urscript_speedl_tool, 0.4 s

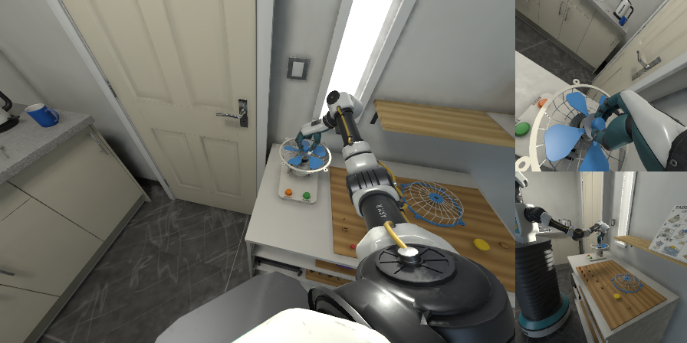R 211 519 601, 1 100 0, -96 1 29, 19, tips 16 30 124, 24 64 125, 6 64 125, -10 41 61, -21 40 55. Base. Head -26 47. Camera 705, 0 74 67, 100 -1 0

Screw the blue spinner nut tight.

speedl(in_tool([0.003, 0.000, -0.001, 0.01, 0.00, 1.56]), a=5)
rq_move(244)
set_thumb([0.000, 0.000, 0.000])
set_index([0.000, 0.000, 0.000])
set_middle([0.000, 0.000, 0.000])
set_ring([0.000, 0.003, -0.006])
set_little([-0.002, -0.001, -0.005])
set_base([0.000, 0.000, 0.000])
set_head([0.00, 0.00])
